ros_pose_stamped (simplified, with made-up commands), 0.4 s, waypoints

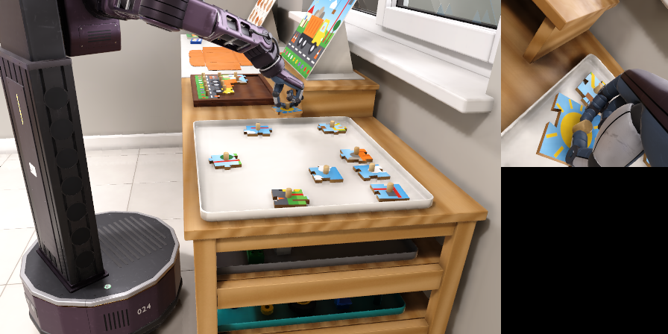R 346 -506 804, 0 0 -100, 89 -46 0, 3, tips 15 27 90, 16 48 91, 6 38 55, -8 34 49, -18 33 45. Base. Camera -492 -1239 1161, 63 65 -43, 73 -69 2
pose: {position: {x: 0.3456, y: -0.5064, z: 0.8045}, orientation: {x: 0.853, y: 0.522, z: 0.000, w: 0.002}}
gripper: {position: 0.0029}
thumb: {thumb_x: 0.0148, thumb_y: 0.0270, thumb_z: 0.0903}
index: {index_x: 0.0156, index_y: 0.0476, index_z: 0.0912}
middle: {middle_x: 0.0055, middle_y: 0.0375, middle_z: 0.0546}
ring: {ring_x: -0.0081, ring_y: 0.0340, ring_z: 0.0495}
little: {little_x: -0.0178, little_y: 0.0335, little_z: 0.0446}
base: {forward: 0.0000, left: 0.0000, turn_left: 0.000}

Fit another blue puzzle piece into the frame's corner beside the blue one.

pose: {position: {x: 0.3927, y: -0.4095, z: 0.8031}, orientation: {x: 0.777, y: 0.629, z: -0.001, w: 0.000}}
gripper: {position: 0.0000}
thumb: {thumb_x: 0.0146, thumb_y: 0.0306, thumb_z: 0.0888}
index: {index_x: 0.0162, index_y: 0.0449, index_z: 0.0898}
middle: {middle_x: 0.0055, middle_y: 0.0374, middle_z: 0.0546}
ring: {ring_x: -0.0081, ring_y: 0.0348, ring_z: 0.0484}
little: {little_x: -0.0176, little_y: 0.0336, little_z: 0.0445}
base: {forward: -0.0001, left: -0.0001, turn_left: 0.000}
